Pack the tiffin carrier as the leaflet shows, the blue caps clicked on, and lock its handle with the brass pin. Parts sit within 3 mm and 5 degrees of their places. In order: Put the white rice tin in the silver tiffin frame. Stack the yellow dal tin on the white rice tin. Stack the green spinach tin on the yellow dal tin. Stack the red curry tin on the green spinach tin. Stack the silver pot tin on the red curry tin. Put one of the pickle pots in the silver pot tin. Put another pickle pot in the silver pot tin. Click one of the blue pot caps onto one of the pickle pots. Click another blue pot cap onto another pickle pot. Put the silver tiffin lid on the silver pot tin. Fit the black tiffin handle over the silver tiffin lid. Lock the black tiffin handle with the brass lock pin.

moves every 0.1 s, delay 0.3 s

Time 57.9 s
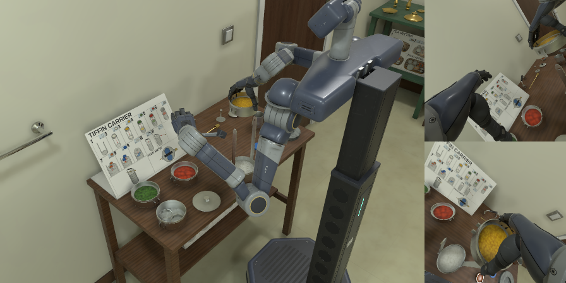C538 R536732598500600500423500564096t514487622i521612620m504612624r487609621l472603603e580698653 L482727545490587549518550415096t515527614i521379615m504378615r488378612l472382592e538753490

R502502494e497492496
R502499499
R502499500
hold
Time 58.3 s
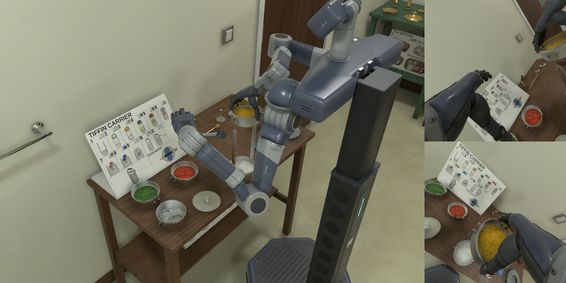C538 R537734589500600500421500562096t516487622i521612619m504612624r487609621l472603603e575691648 L482727545490587549518550415096t515527614i521379615m504378615r488378612l472382592e538753490

R502501499r503490503
R502508498501499501500e500495501
R503515498e500488500
R503518499i498489504r502488503e500487499
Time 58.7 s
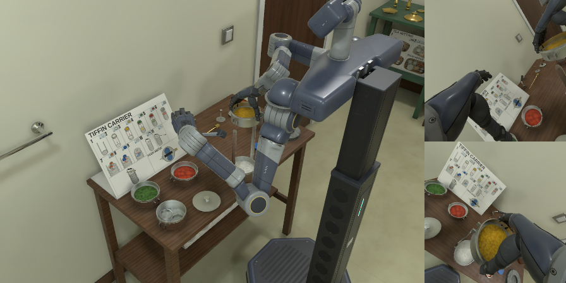C538 R537735589500600499421501562096t516487622i521612619m504613624r487609621l472603603e575691648 L482727545490587549518550415096t515527614i521379615m504378615r488378612l472382592e538753490

R502520500e500493500
R501520501e500502500
R501523501e499510499
R502532500e499516498 Le500500500
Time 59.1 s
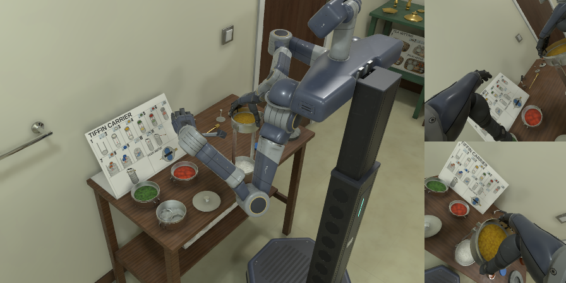C538 R537743588499600500421499561096t516487622i521612620m504612624r487609621l472603603e575687648 L482727545490587549518550415096t515527614i521379615m504378615r488378612l472382592e538753490

R502539500e498518496
R502544500e499523497
R501547500e499525495
R502549500e502532496
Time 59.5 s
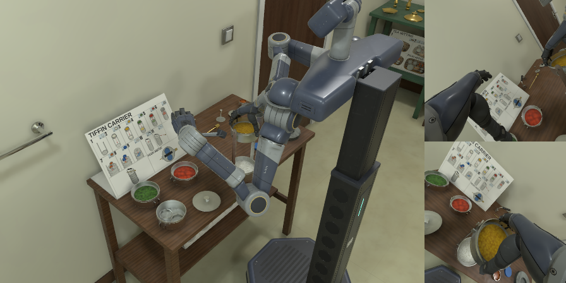C538 R537758589500600500421499561096t516487622i521612620m504612624r487608621l472604603e574693647 L482727545490587549518550415096t515527614i521379615m504378615r488378612l472382592e538753490

R502547500t494515502i500489504r503489503e503531495
R502544500e503526494
R502537500e502520494
R502525500e501513495
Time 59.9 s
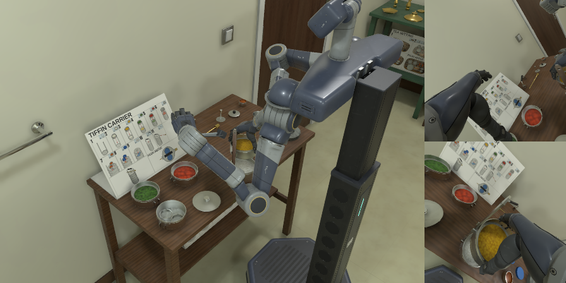C538 R537780589500600500421500561096t516487622i521612620m504612624r487608621l472604603e575707645 L482727545490587549518550415096t515527614i521379615m504378615r488378612l472382592e538753490

R501514500e501508497
R501509500e500504498
R502506500
hold
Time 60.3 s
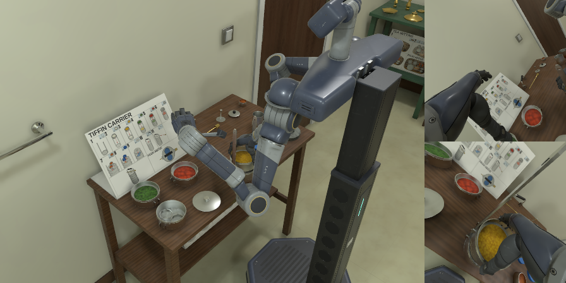C538 R537793589499600500421499561096t516487622i521612620m504612624r488608621l472604603e575713643 L482727545490587549518550415096t515527614i521379615m504378615r488378612l472382592e538753490

hold
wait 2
R502500500t497509502i499494502m500490502r502493502l500501500
Rt499502500i500499500m500498500r500499500
Rt500499499i500501499m500501499r500501499
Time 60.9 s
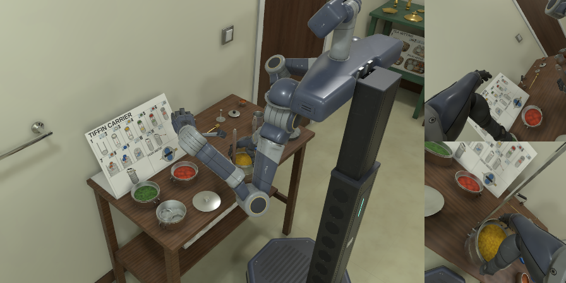C538 R537795589499600500421499561096t516486622i521613620m504612624r488609621l472604602e575714642 L482727545490587549518550415096t515527614i521379615m504378615r488378612l472382592e538753490

Rt500498499i500502499m500502499r500502499l500502499
Rt499496498i500503498m500503498r500503498l500503498
Rt499494497i500506495m500507494r500508495l500507495
Rt504489494i500510493m500508493r500508494l501509493
Rt500491495i500507496m500505495r500508494
Rt500495496i500501500r500505496l500505496
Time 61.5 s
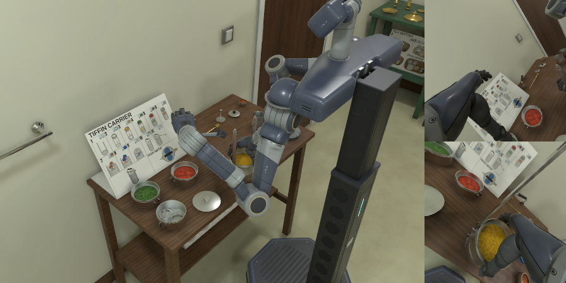C538 R537795589499600500421499561096t516483620i522616617m504616622r487612619l472606601e575714642 L482727545490587549518550415096t515527614i521379615m504378615r488378612l472382592e538753490

Rt497498498i500497502l499504496
R501497500m500499500
R501489500
R501479500
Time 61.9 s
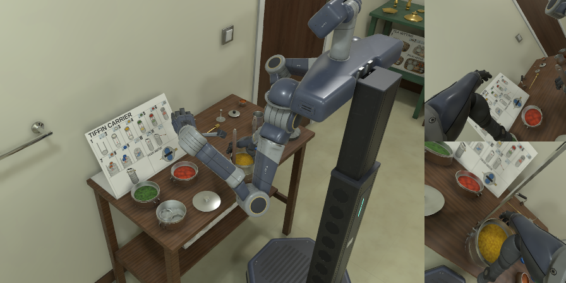C538 R537795589499600500421499561096t517474615i522623613m504622616r487621612l472615594e575714642 L482727545490587549518550415096t515527614i521379615m504378615r488378612l472382592e538753490

R501469500e499484507
R501461500e498480506
R501454500e498476506
R502450500e499474507
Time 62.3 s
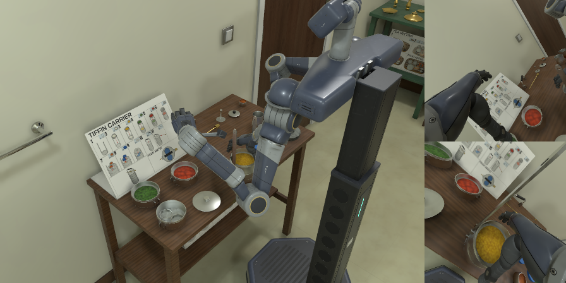C538 R537788588499600500421499561096t515472614i522621614m504621616r487622612l472615594e575710644 L482727545490587549518550415096t515527614i521379615m504378615r488378612l472382592e538753490

R502449500e500476506
R501449500e500474505
R501449500e500475503
R501449500e500475503
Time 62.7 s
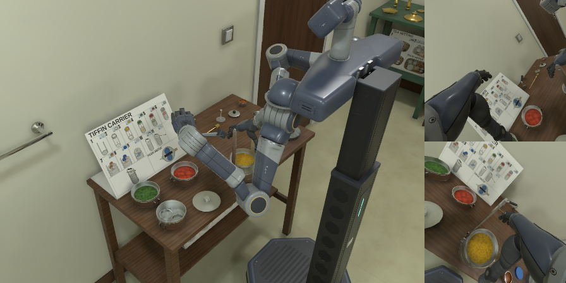C538 R537767589499600500421499561096t515472614i522621614m504621616r487622612l472615594e575699647 L482727545490587549518550415096t515527614i521379615m504378615r488378612l472382592e538753490

R501450500e502462502
R501455500e504450499
R502466499e505459497
R502479499e504479499
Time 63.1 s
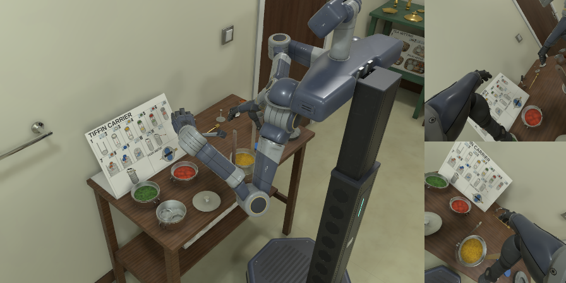C538 R537745589499600500421499561096t515472614i522621614m504621616r487622612l472615594e575685648 L482727545490587549518550415096t515527614i521379615m504378615r488378612l472382592e538753490

R501491500
R501497501
hold
hold
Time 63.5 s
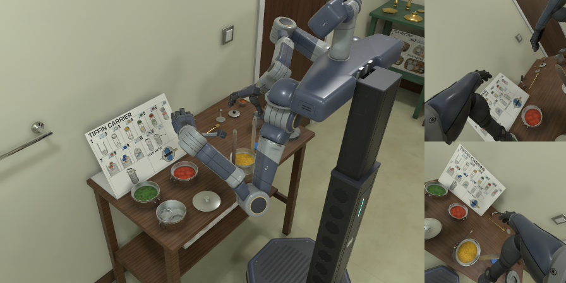C538 R537732588499600500421499561096t515472614i522621614m504621616r487622612l472615594e577674648 L482727545490587549518550415096t515527614i521379615m504378615r488378612l472382592e538753490

hold
hold
R502501500
hold
hold
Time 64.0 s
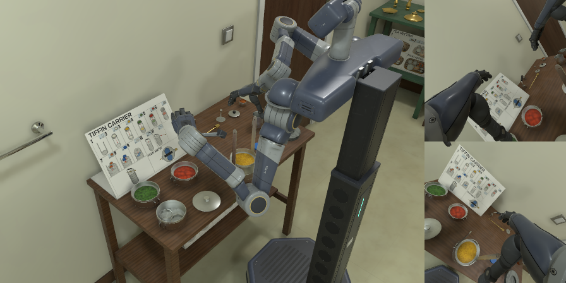C538 R537732588499600500421499561096t515472614i522621614m504621616r487622612l472615594e577674648 L482727545490587549518550415096t515527614i521379615m504378615r488378612l472382592e538753490

hold
R505494507501499502500 L498505501499495499500t500502499i500499499m500499499r500499499l500499499
R509487517502497503500 L493511502498489498500
R513480528502495504500 L490514503497486498500i500499499r500499499
R516476536503493506500e544487533 L489515504496484498500l500499499e508511518
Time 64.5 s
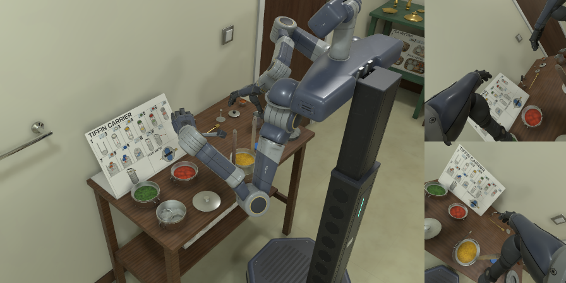C538 R538732589499600500421499561096t515472614i522621614m504621616r487622612l472615594e578674649 L482727545489587548519550415096t515528614i521379615m504378615r488378612l472382592e539754490

R518477541504493507500e555490536 L489516504496483497500e508511520
R519480544504492507500e564500535 L489516504497483497500
R520485545504492506500e573509533 L488516503496482498500
R520490546504493507500e581518527 L488516503496482498500
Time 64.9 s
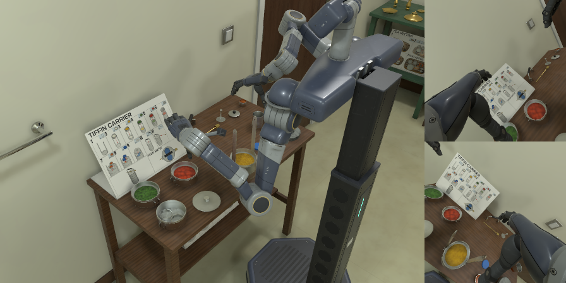C538 R543723602491599504416490553096t515472614i522621614m504621616r487622612l472615594e596669663 L476734546483590541540544420096t515529613i521378614m504377614r487377611l471381590e543758497

R520495547503493507500e590530519 L488516503497483498500
R521498547502493507500e596539506 L487517503496483497500
R521500548503493507500e594541490 L487517503496483497500
R520500548503493507500e588540476 L487516503497483498500
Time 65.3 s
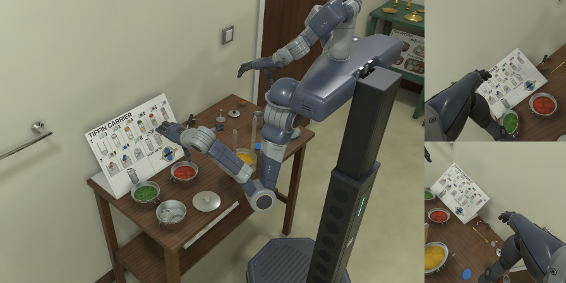C538 R550717623480598508412478542096t515472614i522621614m504621616r487622612l472615594e632677675 L470742547477592531562538432096t515529613i521378614m504377614r488377611l471381590e548761503

R520502547503493507500 L487517503497483497500
R520505547503492507500 L486517502497483497500
R519509547503492507500 L486518502498483497500
R519511547503493508500 L486518502498483496500
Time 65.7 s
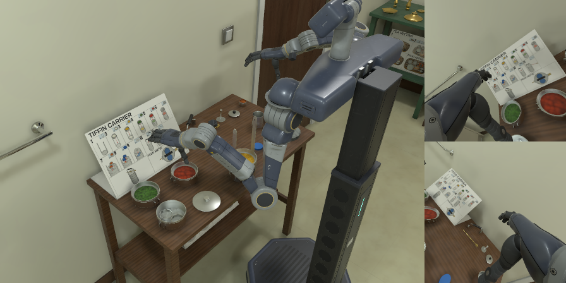C538 R559717644469595509411468531096t515472614i522621614m504621616r487622612l472615594e670695665 L464750548475595520580531449096t515529613i521378614m504377614r488377611l471381590e549762508

R519514545502493508500 L485517503498483496500
R517516542502493507500 L485517503499483496500
R513514532502494505500 L486517502499483496500
R509510520502496503500e498518492 L486518501499482496500
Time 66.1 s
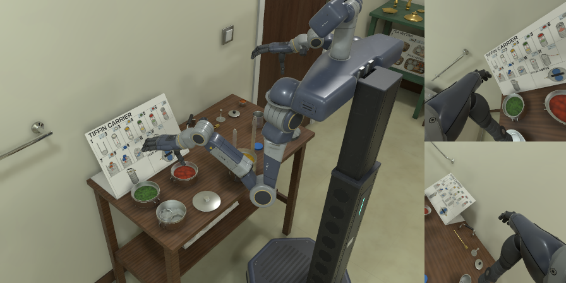C538 R567721665457590508412457520096t515472614i522621614m504621616r487622612l472615594e687710649 L458758549478597510592524471096t515529613i521378614m504377614r488377611l471381590e547763510

R505505509e499507497 L485517501500482496500
Re499502500 L486517502501483496500
L486517502501483496500
L486517502501483496500
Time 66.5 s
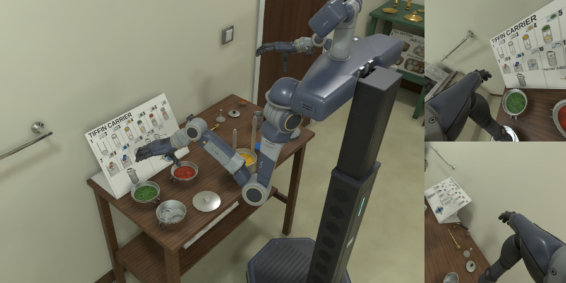C538 R571727678450587506414450512096t515472614i522621614m504621616r487622612l472615594e687720644 L451766551482598503598518497096t515529613i521378614m504377614r488377611l471381590e540761511

L485517502501483496500
L485517501500483496500
L486517502500483495500
R501500499500500501500 L486517502501483495500e476488509
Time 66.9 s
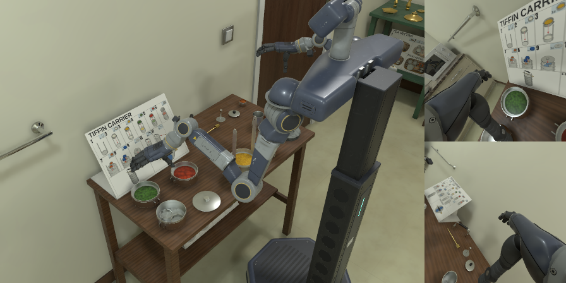C538 R571727678451587506414450512096t515472614i522621614m504621616r487622612l472615594e687720644 L444775552489599501596510526096t515529613i521378614m504377614r488377611l471381590e531758513

L487521501501484496500e479489510
R501499499500500500500 L489525501501484497500e484491512
L493524501501488498500
L498520500501493498500
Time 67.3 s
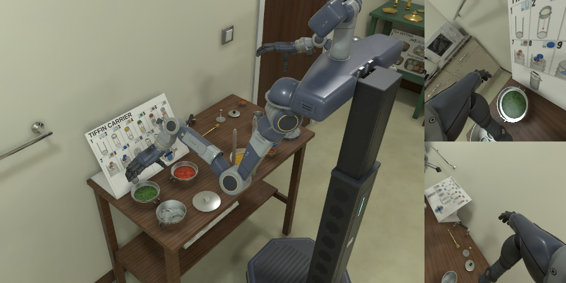C538 R571727678450586506415450512096t515472614i522621614m504621616r487622612l472615594e687720644 L438782553496600499588504547096t515529613i521378614m504377614r488377611l471381590e521753517

L500511499500496499500
hold
L501500499
hold
